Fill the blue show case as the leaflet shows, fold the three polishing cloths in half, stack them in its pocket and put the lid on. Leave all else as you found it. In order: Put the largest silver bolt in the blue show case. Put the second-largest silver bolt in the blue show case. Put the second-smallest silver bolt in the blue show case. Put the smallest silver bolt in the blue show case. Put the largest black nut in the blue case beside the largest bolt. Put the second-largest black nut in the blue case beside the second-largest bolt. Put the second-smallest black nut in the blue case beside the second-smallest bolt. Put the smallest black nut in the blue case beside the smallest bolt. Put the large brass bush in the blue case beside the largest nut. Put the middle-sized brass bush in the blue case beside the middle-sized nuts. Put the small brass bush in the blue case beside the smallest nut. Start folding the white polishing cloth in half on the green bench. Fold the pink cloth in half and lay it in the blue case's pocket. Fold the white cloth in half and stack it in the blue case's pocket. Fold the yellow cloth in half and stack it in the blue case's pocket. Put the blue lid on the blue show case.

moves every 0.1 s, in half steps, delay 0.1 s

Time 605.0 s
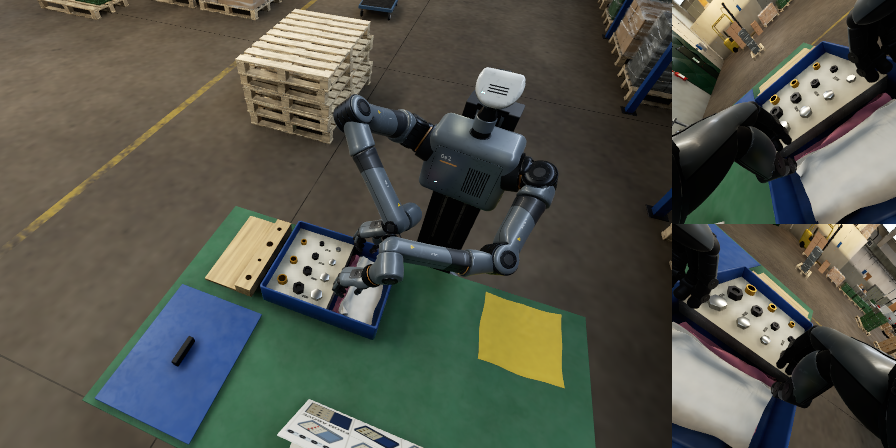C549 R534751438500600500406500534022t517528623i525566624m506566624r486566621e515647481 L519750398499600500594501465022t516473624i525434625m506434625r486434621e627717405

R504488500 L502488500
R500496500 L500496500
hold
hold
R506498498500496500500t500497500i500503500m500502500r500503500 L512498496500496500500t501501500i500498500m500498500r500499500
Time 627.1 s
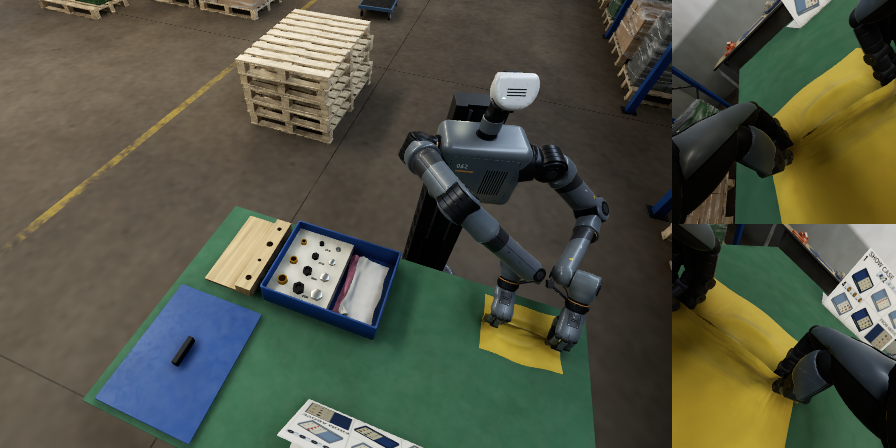C549 R644783388500600499466499406000t516532624i523547624m506549624r487547621e588675420 L684781372499600499535501594000t518459621i525442624m506444624r487447621e737734474

L504508502508500496500r500501500
L504508502508500498500
L504508502506500498500
hold
hold
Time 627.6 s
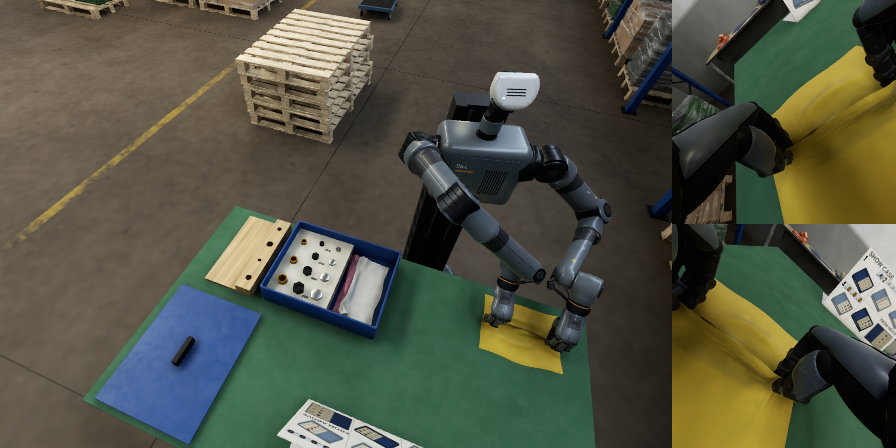C549 R644783388500600499466499406000t516532624i523547624m506549624r487547621e588675420 L684781372501600504535496594000t518459621i524442624m506444624r487447621e737733471

L500500500500500500500
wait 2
Lt500496499
hold
L502504500t500498500i500503499r500499501
L504508502502500498500t500505501i500497500m500495500r499493501
L504508502t499513502i501491501m500490501r499492500
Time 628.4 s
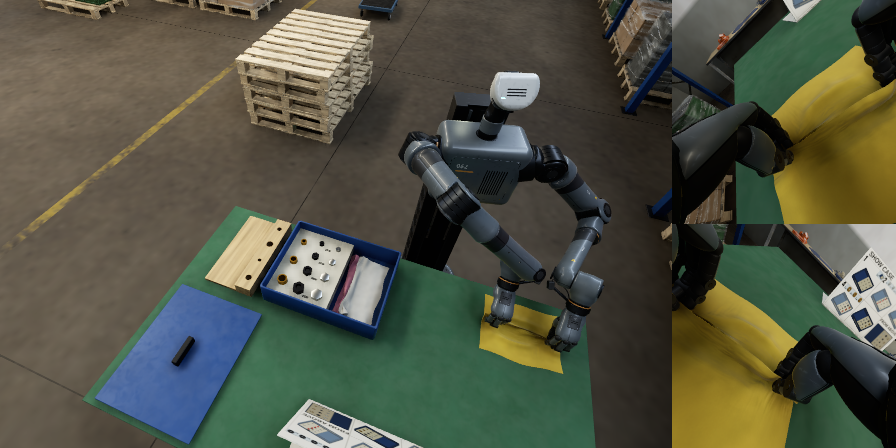C549 R644783388500600499466499406000t516532624i523547624m506549624r487547621e588675420 L684781372501600504535496594000t517460622i524443624m506444624r487447621e737734471

L504508502t499515502i501489501m500488501r499487500
Li501489501m500491501
Lt500505500i501488501m500492501r499493500
Li501488501m500493501
Li501489502m500493502
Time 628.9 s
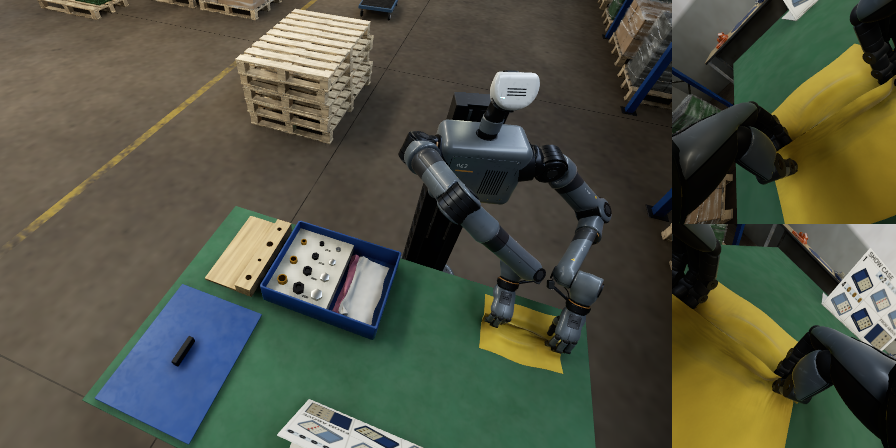C549 R644783388500600499466499406000t516532624i523547624m506549624r487547621e588675420 L685781373502600505535495594024t517475624i525436623m506434623r486432621e737733471

Li501490502
Li501490502m500494502
Li501490502
Lm500494502
Li501490502
L500510498m500495502
Li501490502
L500510498m500495502
L500510498
hold
Li501491502m500496502
hold
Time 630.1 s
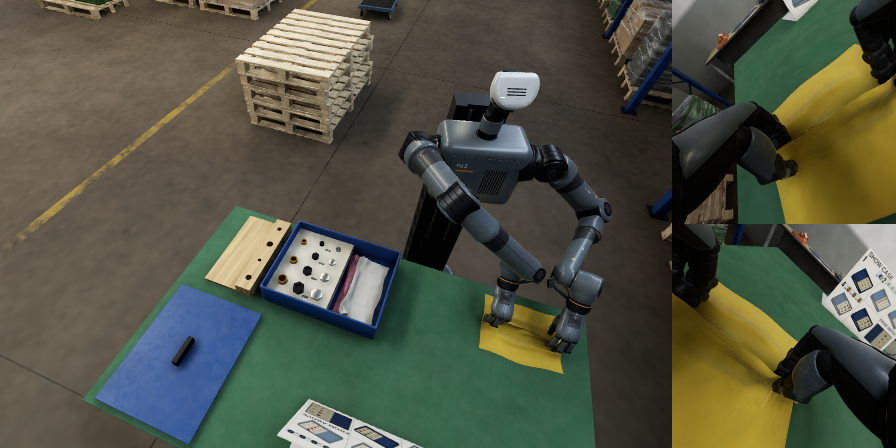C549 R644783389500600499466499406000t516532624i524547624m506549624r487547621e588675420 L685781373502600504535495594028t517475624i525431625m506431625r485431621e738733471

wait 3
Lm500497501
hold
hold
L500512498500498500500
L500512500498498502500
L500512500498500502500
L500512500498500502500
L500512500498500502500m500498501
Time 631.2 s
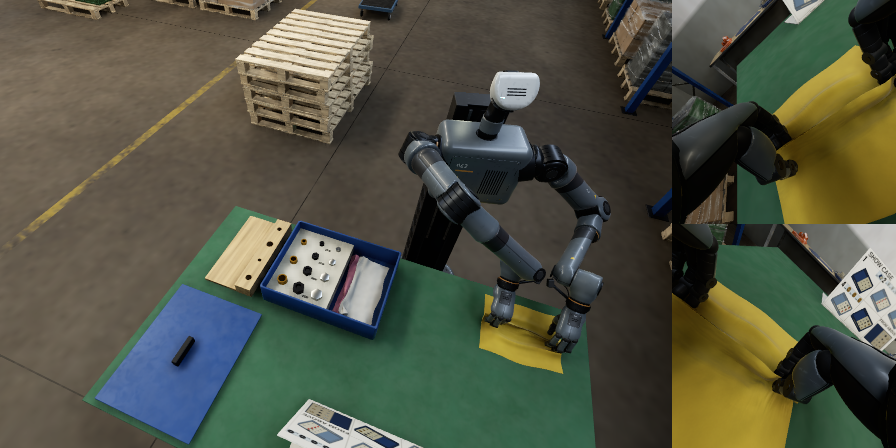C549 R644783388500600499466499406000t516532624i524547624m506549624r487547621e588675420 L685781373500600502535498594028t517475624i525431625m506430625r485431621e738733473

L500512500498500500500i501491501
L500510500498500500500
L500510500498500502500m500499501
hold
hold
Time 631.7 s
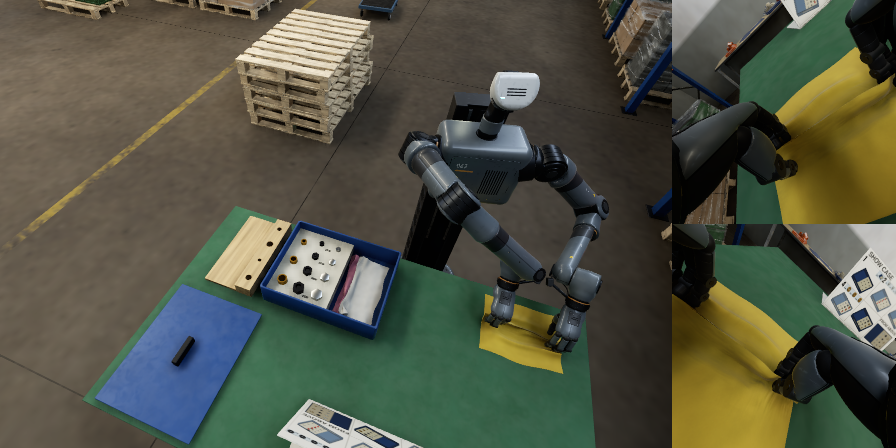C549 R644783388500600499466499406000t516532624i523547624m506549624r487547621e588675420 L685781374499600498535503594030t517475624i526427626m506430625r485431621e738734476

Li500497500m500499500
Li500498500
Li500499500m500499500
L500508500m500499500
L500506500i500500499m500501500
Li500501499m500501500
Li500502500
Lt501497500i500502500r500504500
Lt501493498i500504499m500502499
Lt501490498i500505499m500504499
Lt501491498
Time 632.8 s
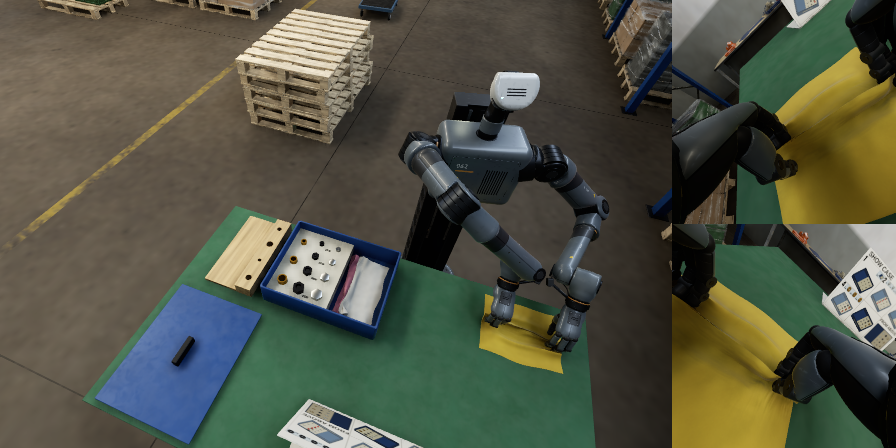C549 R644783388500600499466499406000t516532624i523547624m506549624r487547621e588675420 L685781374499600498535502594028t517474623i526430624m506431625r486434621e738734476

Lr500501500
Lt500499500r500502500
Lt499505502i500500501r500503500
L500504500500500500500t499502502i500502501m500504501r500505500
Lt499500501i500503500r500505500
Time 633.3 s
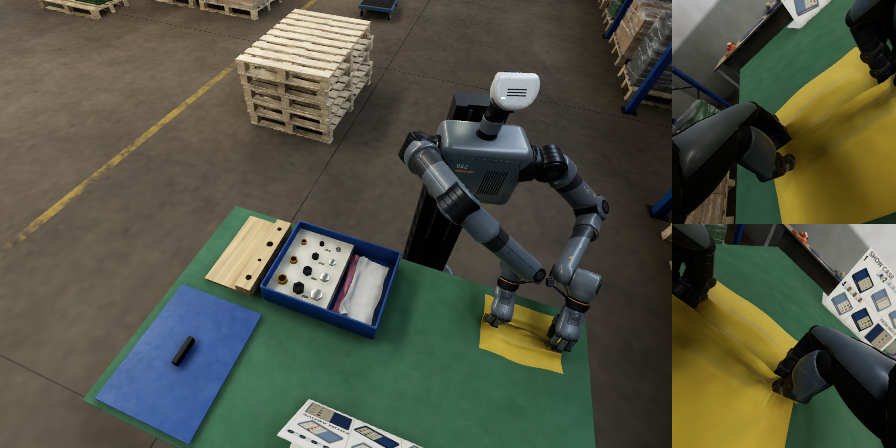C549 R644783388500600499466499406000t516532624i523547624m506549624r487547621e588675420 L685781373499600498535502594018t517467622i525433624m506433624r486437621e738734476

L500506500498500500500t500498501i500505500m500505500r500505500
Lt500497500i500505500m500506499r500505500
Lt500496500i500504500m500506499r500506500
L500506498t500495500i500505500m500505500r501506500
Li500505500m500504500r501506500
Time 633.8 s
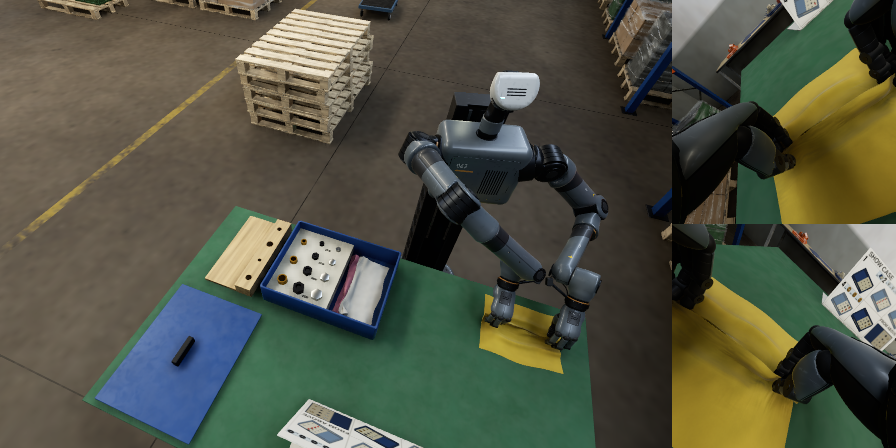C549 R644783388500600499466499406000t516532624i523547624m506549624r487547621e588675420 L685781374499600497535504594010t517466624i525439625m506441624r487445621e738734476

Lt500494500i500505500m500505500r500505500
L502506498t500498499i499505500m500505500
L502504498i499506500m500505500
Li499506500m500505500
Li499507498m500505499
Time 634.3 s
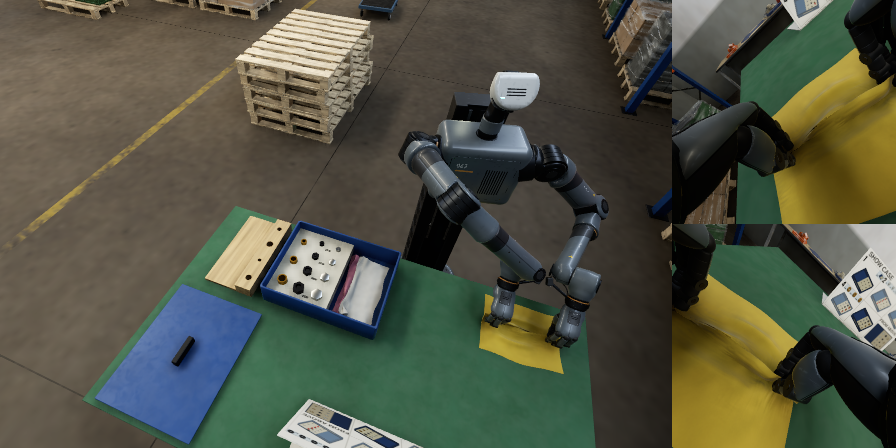C549 R644783388500600499466499406000t516532624i523547624m506549624r487547621e588675420 L685781374499600497535503594003t517465624i524445626m506447625r487452621e738734476

L500506498t500492498i500504498m500501499
Lt501487497i500505498m500502498
L502506500t501484496i500504498m500503498
hold
hold
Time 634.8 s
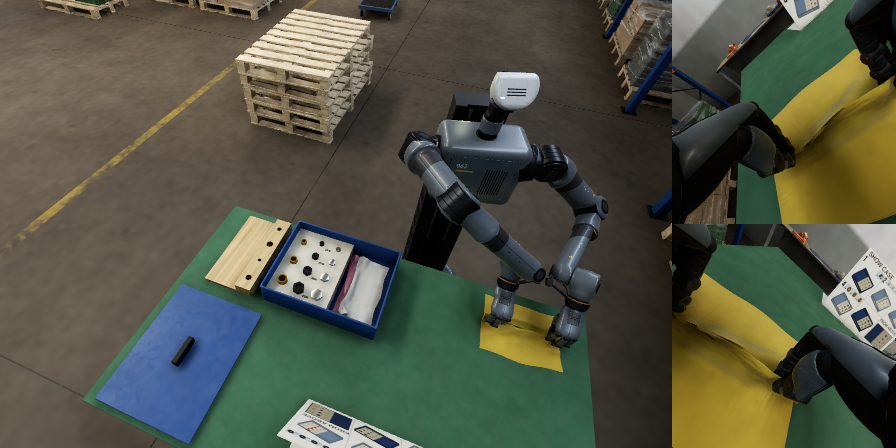C549 R644783388500600499466499406000t516532624i523547624m506549624r487547621e588675420 L685781373499600497535504594000t516466624i524452624m506449625r487452621e738734476

hold
L502504500t502485496
hold
Li500504499m500505499
L500506498t502485495m500505498
hold
Lt502484496
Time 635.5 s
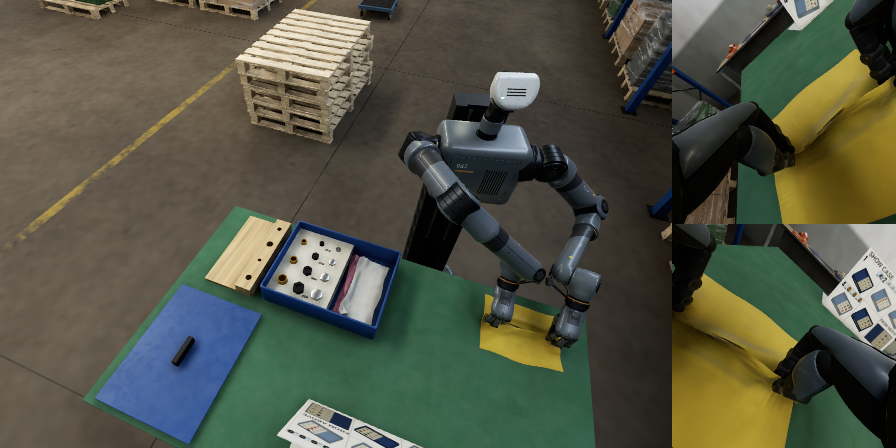C549 R644783388500600499466499406000t516532624i523547624m506549624r487547621e588675420 L685781373499600497535504594000t516465624i524451624m506449625r487452621e738734476

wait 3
L500502498m500505498
L500504498
hold
L500504498i499506498
L500502498
L500500498m500506497
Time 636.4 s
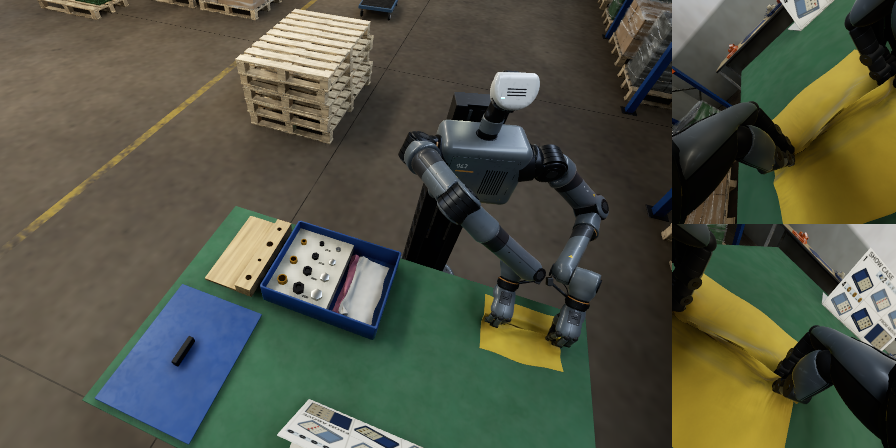C549 R644783388500600499466499406000t516532624i523547624m506549624r487547621e588675420 L685780373499600497535504594000t516464625i524451624m506449626r487452621e738734476

L500498498t502484495i500506498
L502496498
L502494498
L500492498
L500492500m500506498
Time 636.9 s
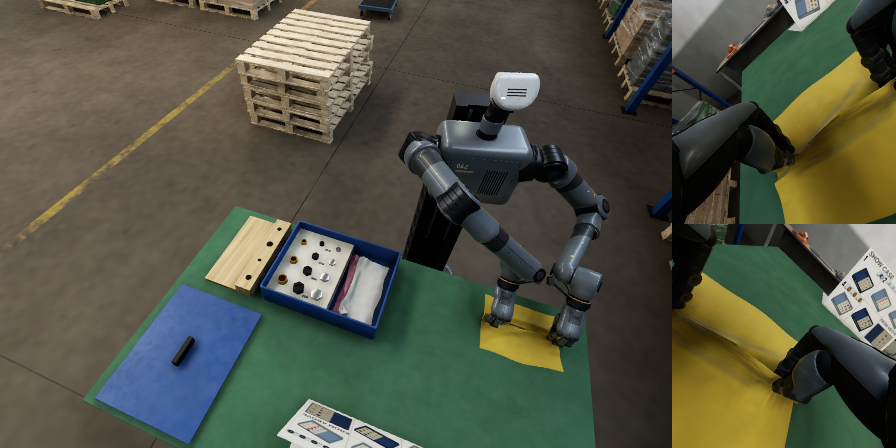C549 R644783388500600499466499406000t516532624i523547624m506549624r487547621e588675420 L685779373499600497535503594000t517461624i523453624m506449625r487452621e738734476

L500494500
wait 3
L500500498
hold
hold
L500496500502500500500
L502490498506500500500t501494497i500499500m500500498r500495500
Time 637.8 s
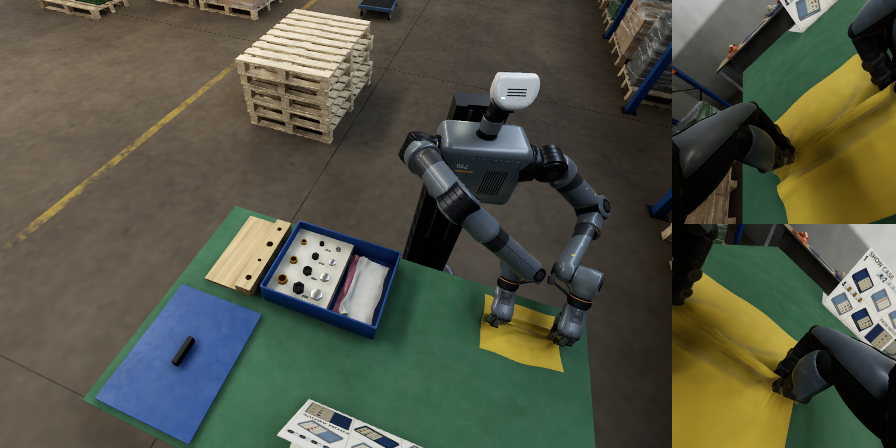C549 R644783388500600499466499406000t516532624i523547624m506549624r487547621e588675420 L685778373499600497535503594000t517461624i524452624m506450626r487452621e738733476

L502484496508498498500t500505499i501488502m500489500r499485501
L500484494508498496500t500513500i502482501m500485500r498483500
L498490486506500498500t500514500i502484500m500487499r499489499
L494498478506500498500t500509500i501490499m500491499r499492499
L492502476506500498500
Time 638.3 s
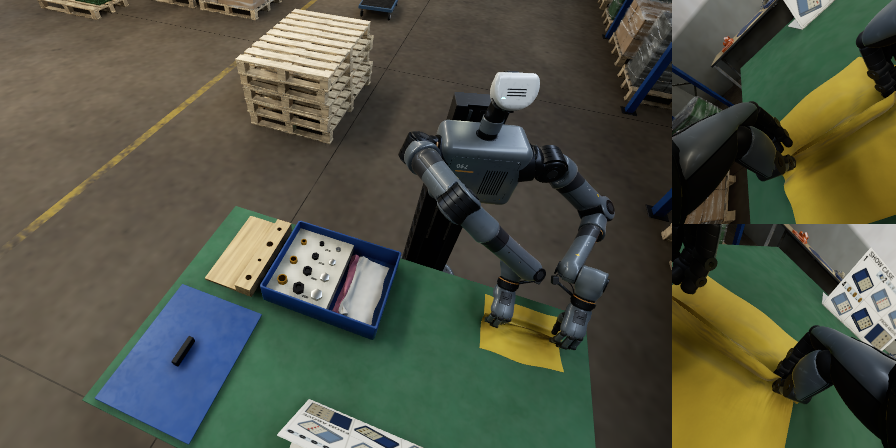C549 R644783388500600499466499406000t516532624i523547624m506549624r487547621e588675420 L685775372500600503534497594019t517471624i525436625m506436625r486436621e739731471

L492502476504500498500m500498500
L492504476504500498500
L492504474
L492504474504500500500
L492504476504500498500
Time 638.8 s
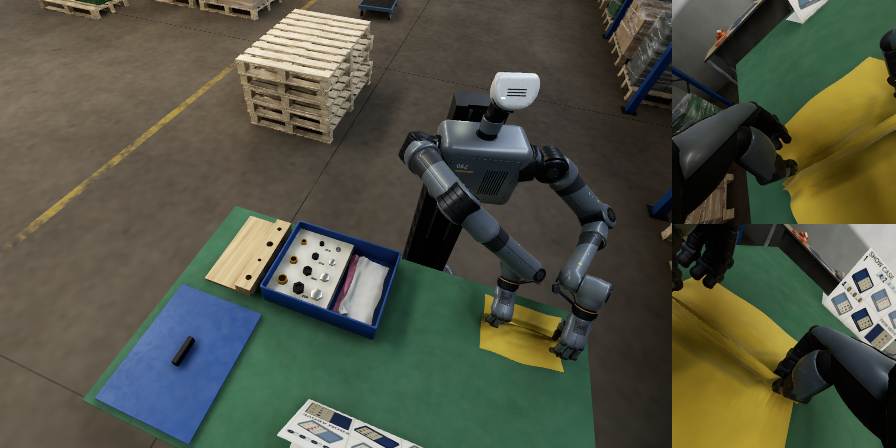C549 R644783388500600499466499406000t516532624i523547624m506549624r487547621e588675420 L683775365502600507534493594026t517474623i525432624m506432625r485431621e736732462

L492504476504500498500
L492504476
L494506478502500500500
L494510482
L496514488
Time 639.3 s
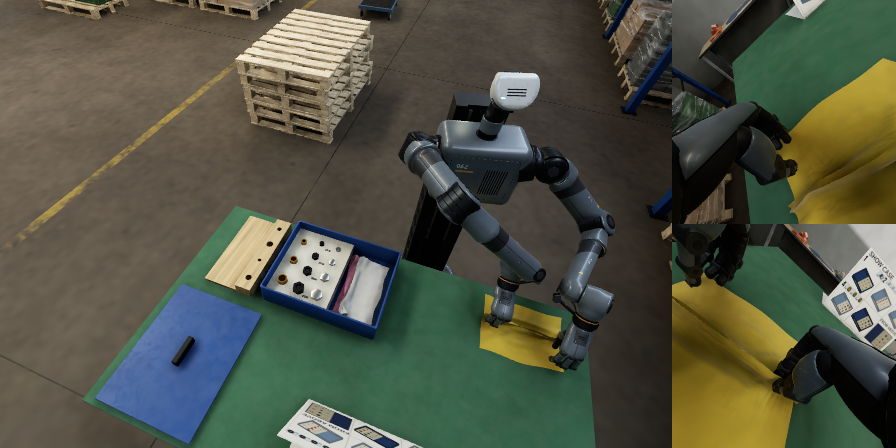C549 R644783388500600499466499406000t516532624i523547624m506549624r487547621e588675420 L681777359503599511534489593026t517474623i525432624m506432625r485431621e732733455

L498514492
L500512496
L500508498
L500506500
hold
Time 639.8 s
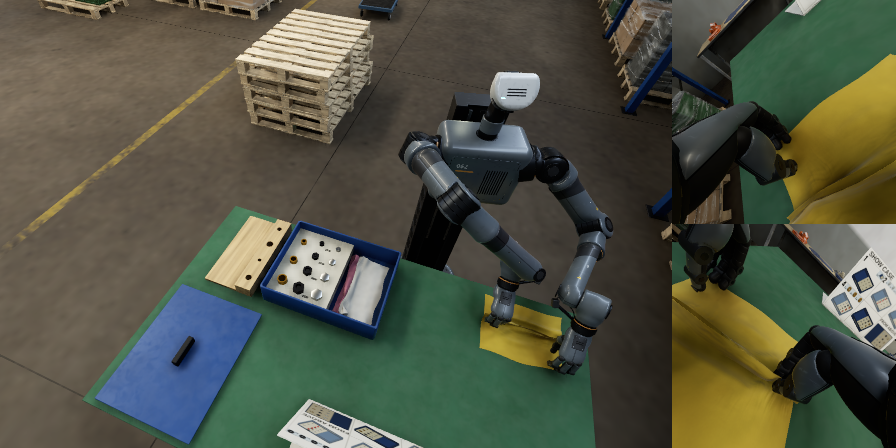C549 R644783388500600499466499406000t516532624i523547624m506549624r487547621e588675420 L680780357503599511534489593026t517474623i525432624m506432625r485431621e730734454

hold
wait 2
L500504500
L500506500
L500506500
L500506500
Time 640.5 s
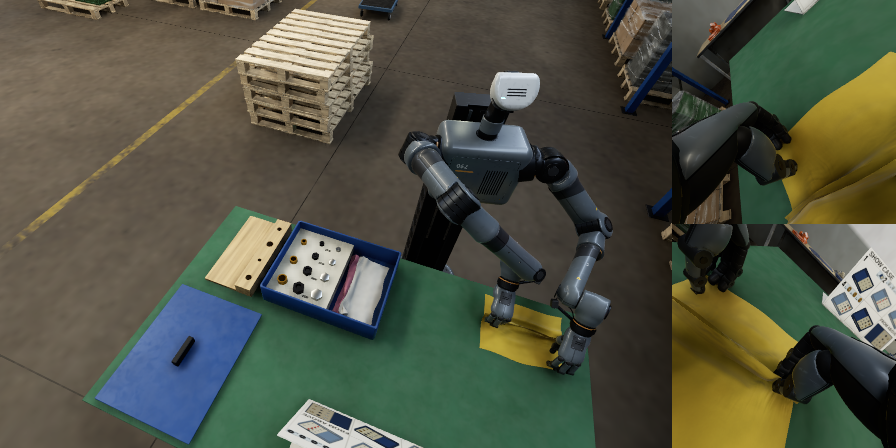C549 R644783388500600499466499406000t516532624i523547624m506549624r487547621e588675420 L680781357503599511534489593026t517474623i525432624m506432624r485431621e730734454

L500508500
hold
hold
Li500499501
Lm500499501
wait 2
L500508498i500498500m500498500
L498508496
L496508492
L494506488i500496501
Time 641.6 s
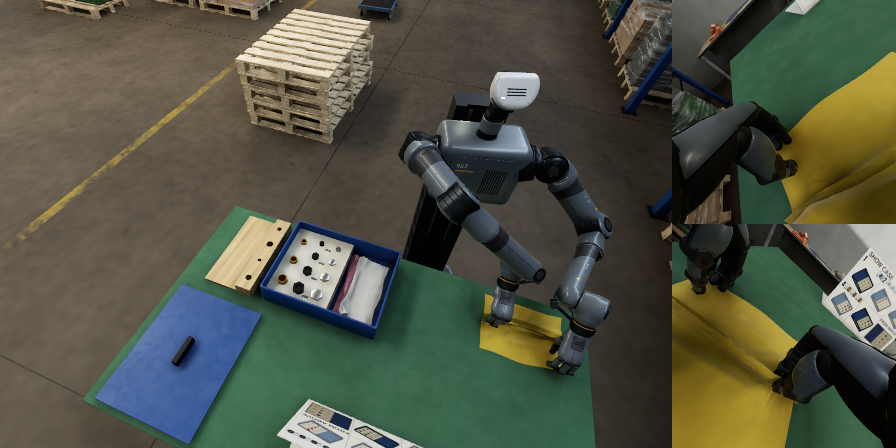C549 R644783388500600499466499406000t516532624i523547624m506549624r487547621e588675420 L680781357502599510534489594025t517474623i525434624m506433624r485431621e730734454

L494506482
L492506480i501493502m500496502
L492506480i501492502
L492506480i501491502
L492508480i501491502
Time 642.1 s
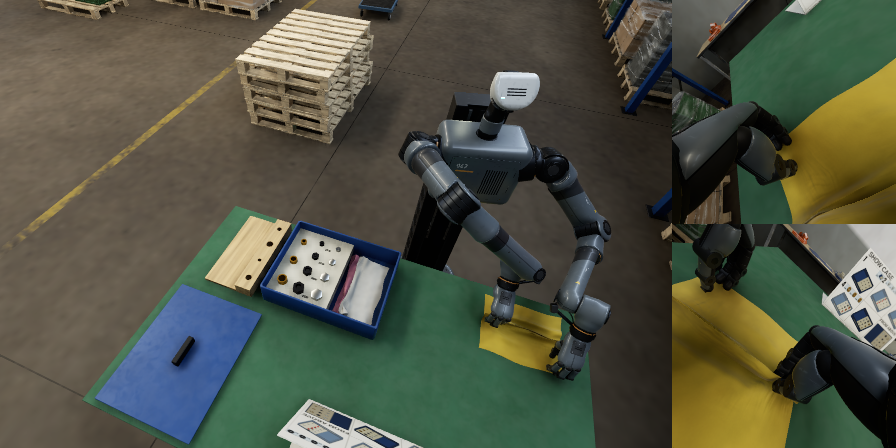C549 R644783388500600499466499406000t516532624i524547624m506549624r487547621e588675420 L678781353503599511534489593024t517475623i525436624m506433624r485431621e727735450

L492508480i501491502m500495502
L492508478i501490502
L490508478i501489502
L492508480
L492508480i501489502m500494502
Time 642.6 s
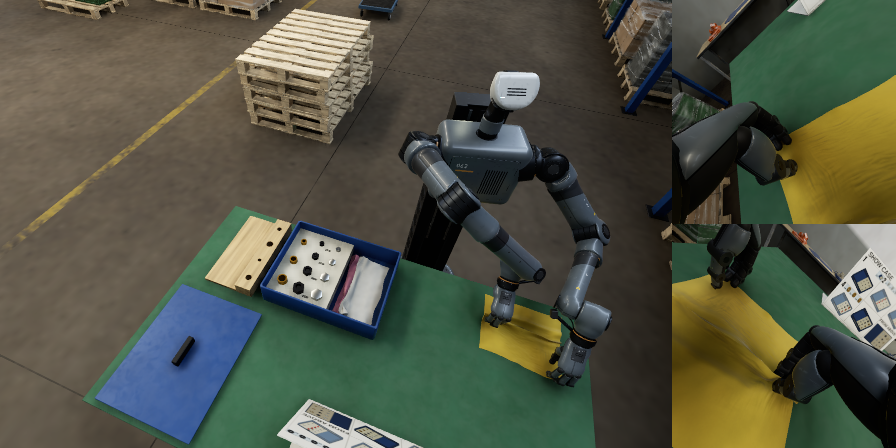C549 R644783389500600499466499406000t516532624i524547624m506549624r487547621e588675420 L676781348503599511534489593024t517475623i525435624m506433624r485431621e724735446

L492510478i501489501
L492510478i501488501
L492510480
L492510482
L496510484i501489502m500493502
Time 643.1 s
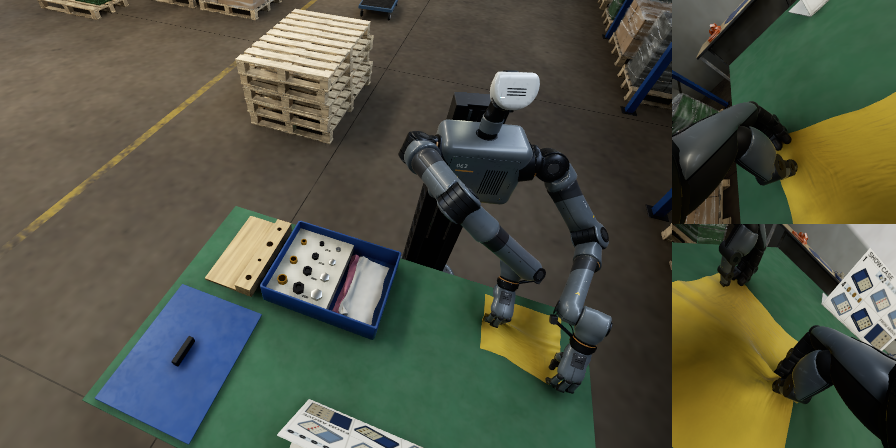C549 R645783389500600499466499406000t516532624i524548624m506549624r487547621e588675420 L674781344503599511534489593025t517475623i525433624m506433624r485431621e721734442

L498510488i501488502
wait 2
Lm500493502
Li501487502
L500510494
L500508496m500493502
L502508498m500493502
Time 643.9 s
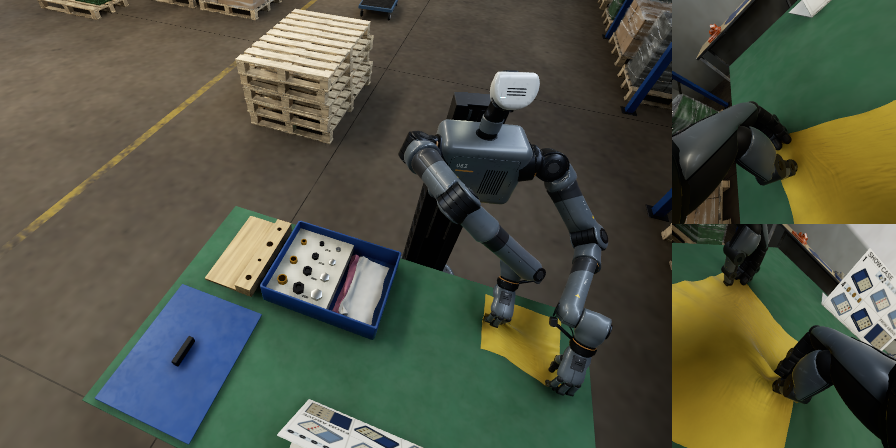C549 R645783389500600499466499406000t516532624i524548624m506549624r487547621e588675420 L674781343502599510534489593026t517474623i525433624m506432624r485431621e720734441

L502508500
L502506502
L502502502
L502500502m500497501
L502496502i501493501m500499501
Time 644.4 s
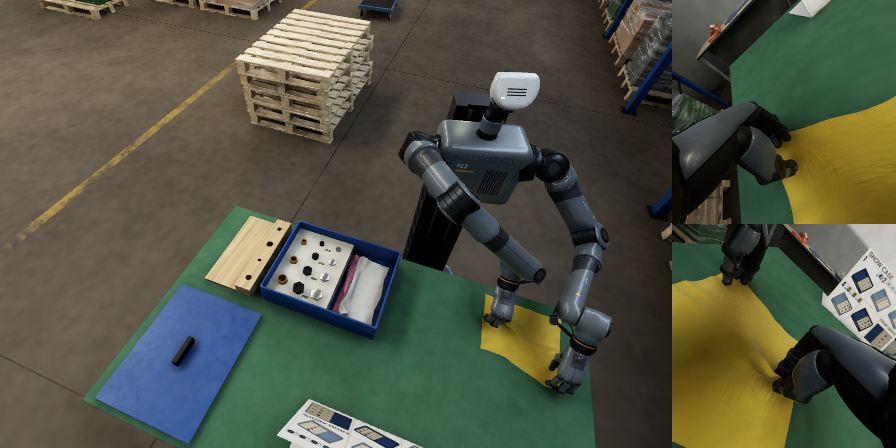C549 R645783388500600499466499406000t516532624i524548624m506549624r487547621e588675420 L674780344502599510534489593032t517475623i526426626m506427626r485431621e721734442

L504494504i500497500m500501500
L502496504i500503500m500504499
Li499509499m500505498
Li499509499
hold
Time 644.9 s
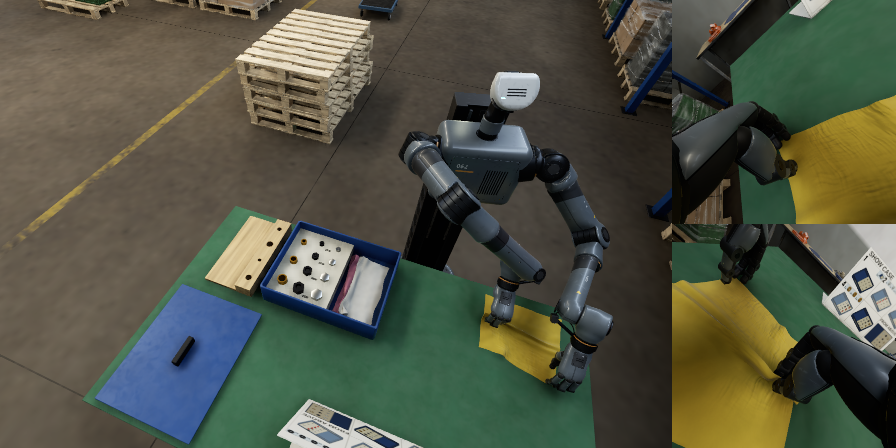C549 R644783388500600499466500406000t516532624i524548624m506549624r487547621e588675420 L674779345503599511534489593029t517475623i526428626m506431625r485431621e722734442

L500500500i500503499
L502500506
L504498512500502500500
L506498516498502500500
L506498520
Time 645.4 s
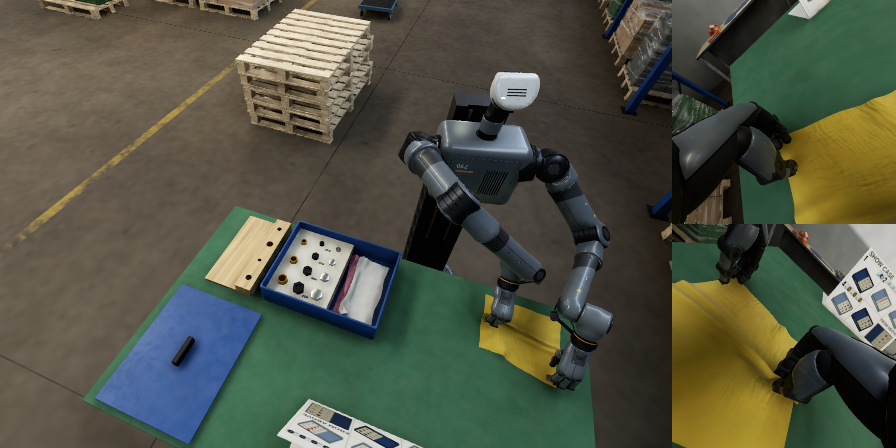C549 R645783388500600500466500406000t516532624i524548624m506549624r487547621e588675420 L675779346503599510535489593026t517474623i525432624m506432624r485431621e723734443

L508496524498502500500
L508496526498502500500
L506496526498502500500
L506496526498502500500
L506496524
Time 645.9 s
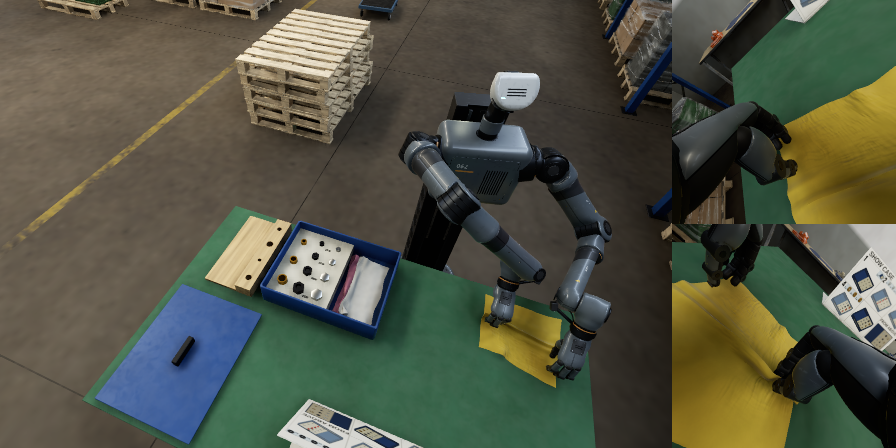C549 R645783388500600500466500406000t516532624i524548624m506549624r487547621e588675420 L677778353503600508536492593026t517474623i525432624m506432624r485431621e728734450

L508498522498502502500
L506498518
L504498516
L504498512500502500500
L504500510
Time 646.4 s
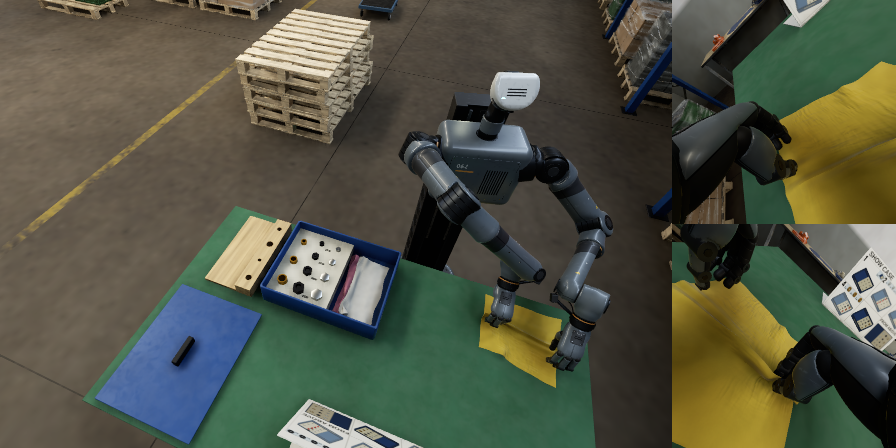C549 R644783388500600500466500406000t516532624i524548624m506549624r487547621e588675420 L679777359502600506537493593026t517474623i525432624m506432624r485431621e731734456

hold
hold
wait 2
L498504502
L498506506500502500500
L496506508500504500500
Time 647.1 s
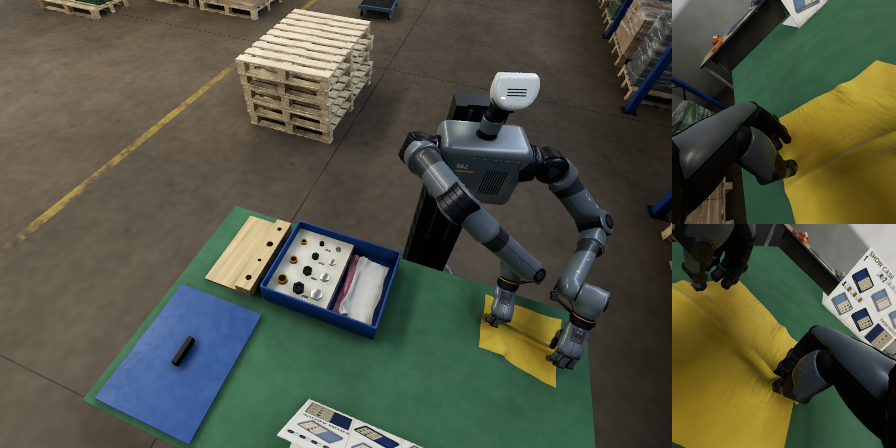C549 R645783388500600500466500406000t516532624i524548624m506549624r487547621e588675420 L679777360502600506538493592026t517474623i525432624m506432624r485431621e732734457

L496506510500504500500
L496508510500504500500
L496508510500504500500
L496508508
L498510504500502500500
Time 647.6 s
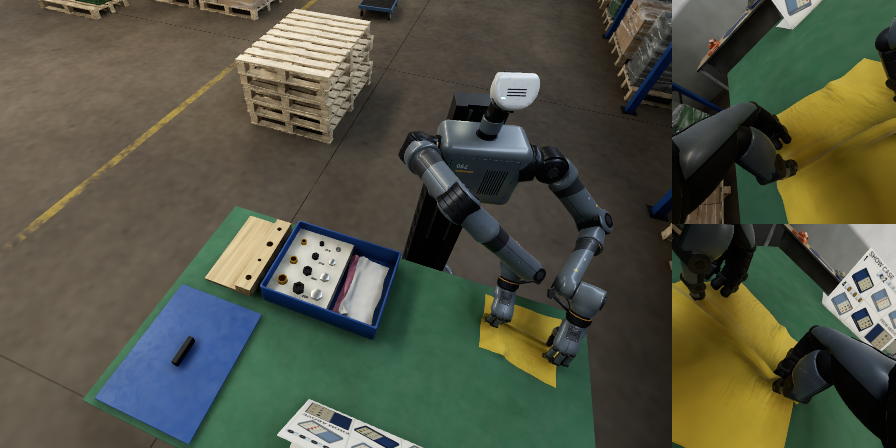C549 R645783388500600500466500406000t516532624i524548624m506549624r487547621e588675420 L678779363503600506541493591026t517474623i525432624m506432624r485431621e733734459

L500510502
L500506500
L500504500
hold
hold
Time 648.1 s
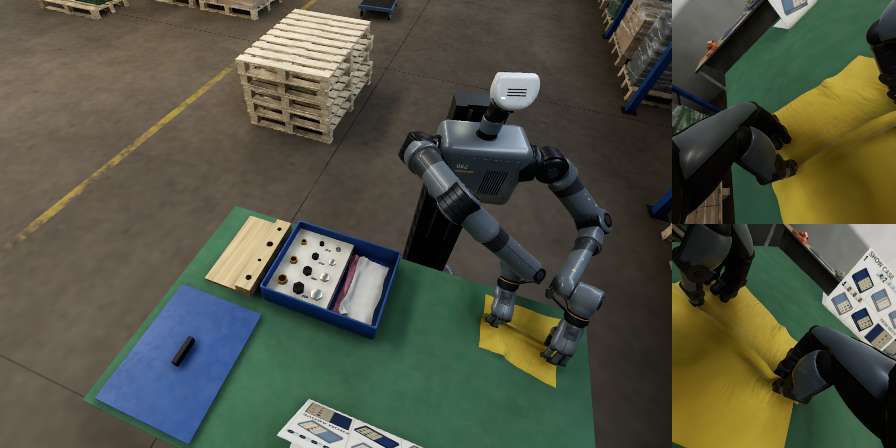C549 R645783388500600500466500406000t516532624i524548624m506549624r487547621e588675420 L677780364503600506542494590026t517474623i525432624m506432624r485431621e733735460

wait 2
L500504498
L500506500
L500508500
hold
L500508500
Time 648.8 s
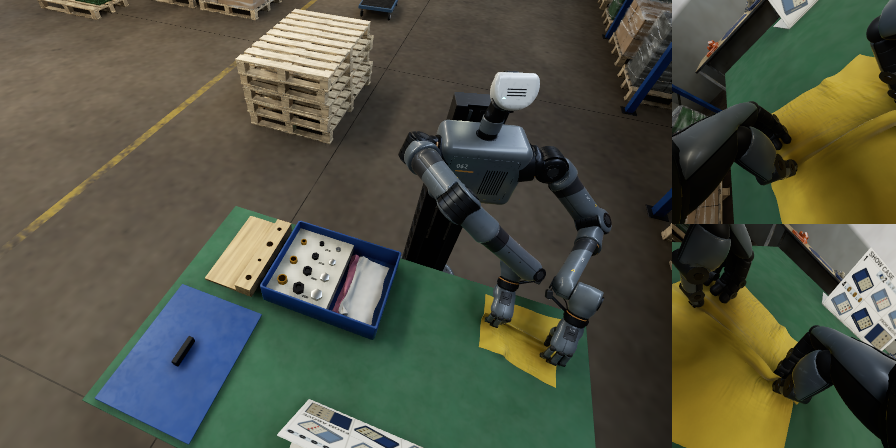C549 R644783388500600499466499406000t516532624i524548624m506549624r487547621e588675420 L677781364503600505542494590026t517474623i525433624m506432624r485431621e733735460

hold
L500510502i500499501
Li500498501
Lm500499501
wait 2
L502510504i500497501
L504510506
L506510508
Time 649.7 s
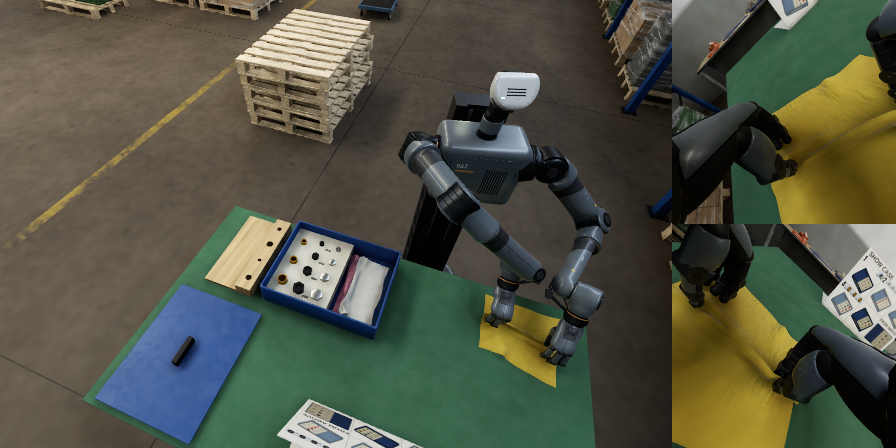C549 R644783388500600499466499406000t516532624i524548624m506549624r487547621e588675420 L678781364502600505542495591026t517474623i525432625m506431625r485431621e733735460

L508510510
L508510512m500501499
L508512512
L510512514i500504499
L510512514i499507499
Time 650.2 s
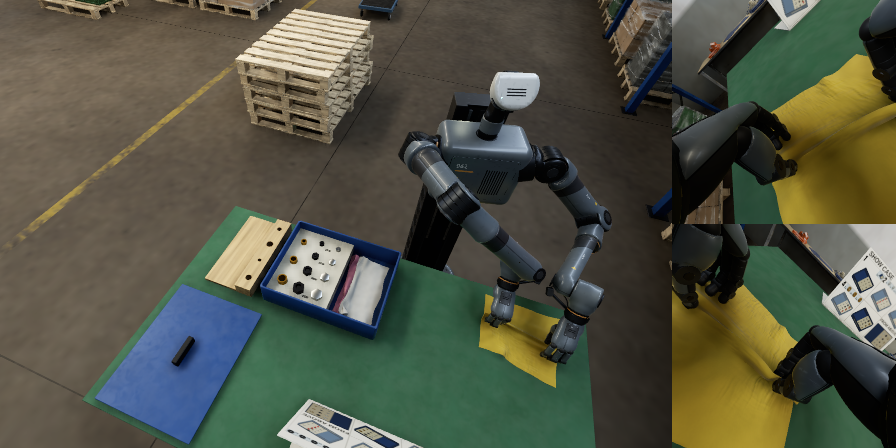C549 R644783388500600499466499406000t516532624i524548624m506549624r487547621e588675420 L679781366502600504542495591030t517474623i526425626m506432624r485431621e734734462

L510512514i499509498
L512512514i499511498
L512512514i499512498
L510510514i499511498
L510510514i499509498
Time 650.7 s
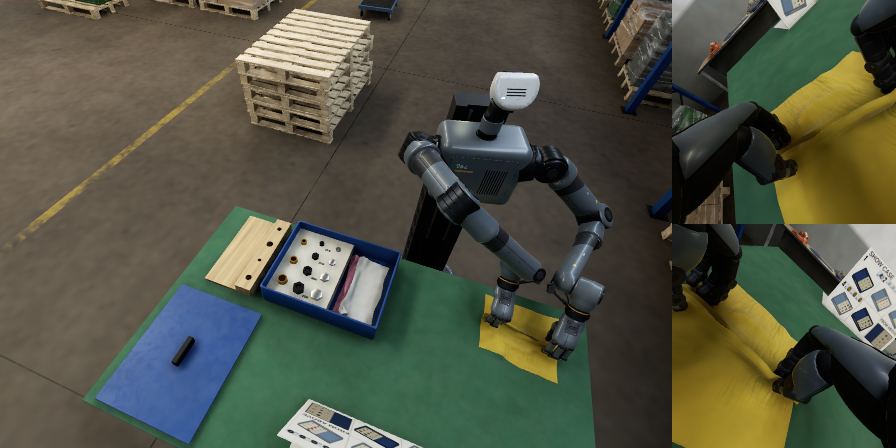C549 R644783388500600499466500406000t516532624i524548624m506549624r487547621e588675420 L681781368502600505542495591027t517474623i526431625m506432624r485431621e736734465

L508508512
L508508510
L508508508i500499500
L508508508502500500500i500495501
L508508508
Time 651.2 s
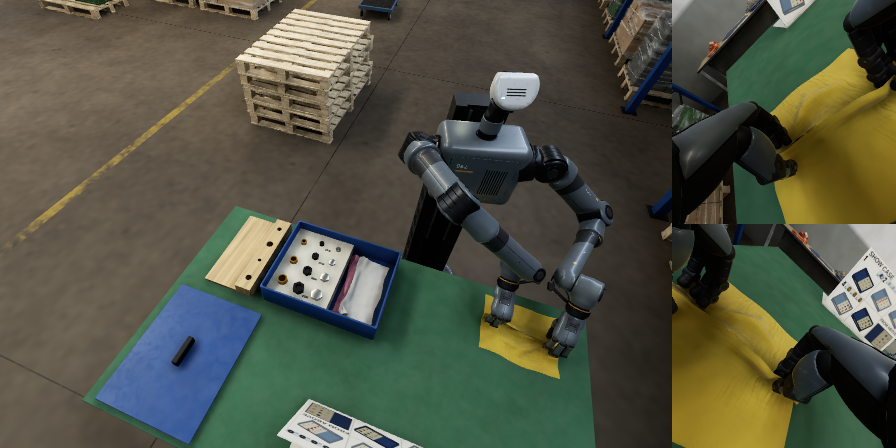C549 R644783388500600499466500406000t516532624i524548624m506549624r487547621e588675420 L682781371502600505542495590025t517474623i525437623m506430624r485431621e737733467

Li500497501m500503501
Li500498501m500504501
hold
Lm500504500
hold
Lm500504499
L502510504502500500500
L502510504500500500500m500505499
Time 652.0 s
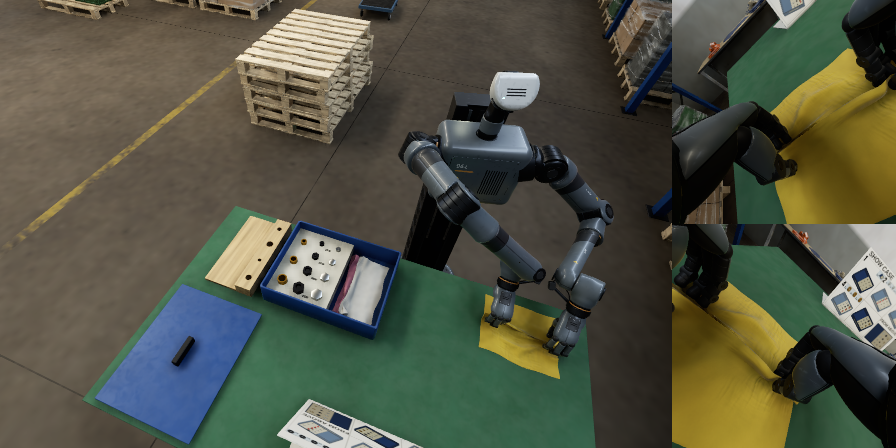C549 R644783388500600499466499406000t516532624i524548624m506549624r487547621e588675420 L682781371502600504543495590026t517474623i525432625m506431625r485431621e737733468

L502510504498500502500m500502500
L502510502496500502500m500498500
L500510502
L500510500498500502500
L500510500498500502500
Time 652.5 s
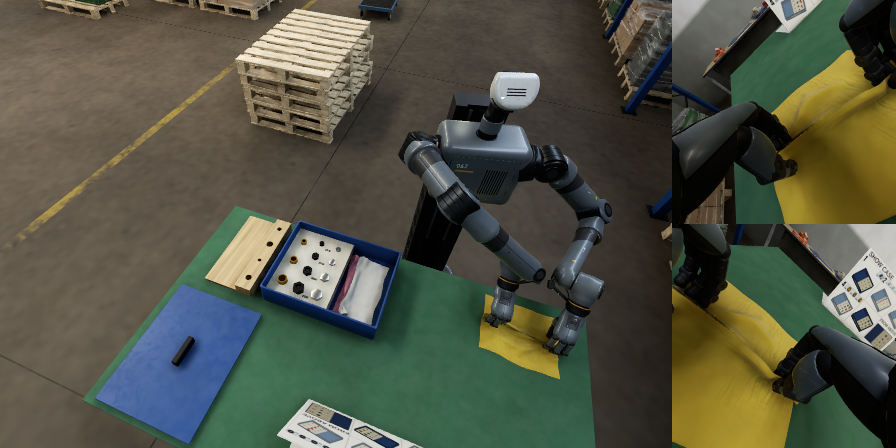C549 R645783388500600499466499406000t516532624i524548624m506549624r487547621e588675420 L682781371500600500543500590026t517474623i525432625m506433624r485431621e738733471

L500510502498500500500
L500510502498500500500
hold
Li500499500
hold
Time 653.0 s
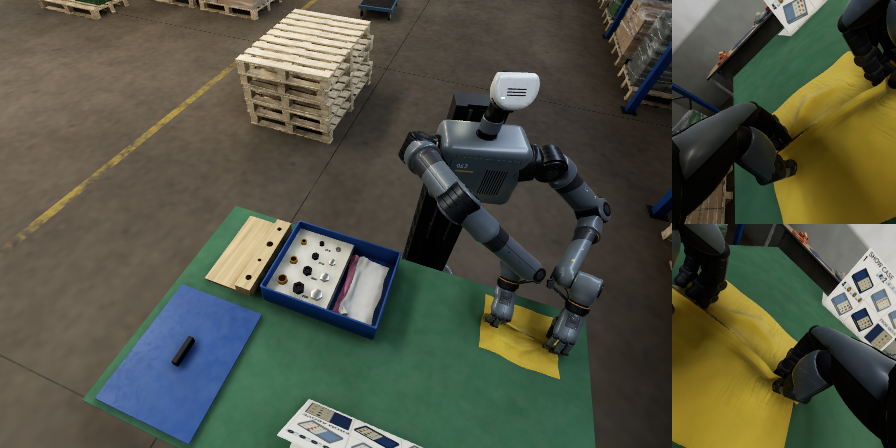C549 R645783388500600499466499406000t516532624i524548624m506549624r487547621e588675420 L682781371499600498543502590026t516474623i525433625m506432624r485431621e737734472

Lt500498500i500502500m500502500r500502500
L500508500t500496500i500504500m500504500r500505500
L500506500i500504500m500505500
Lt501495500i499505500m500505500r500505500
Lt501495500i499506500m500505500r500505500
Lt501494500i499506500m500505500r500505500
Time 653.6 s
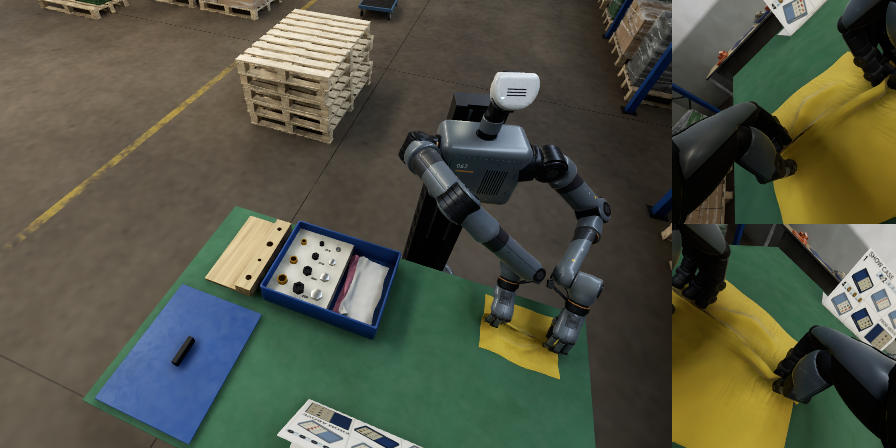C549 R644783388500600499466499406000t516532624i524548624m506549624r487547621e588675420 L682781371499600498543502590020t516474624i525436625m506438624r486437621e737734472

Lt501494500i499507499m500505500r500505500
L500506500t500494500i500503499m500505500r500505500
Lt500493500m500505500r500505500
Lt500493500m500505500r500505500
Lt501498499m500505500r500505500
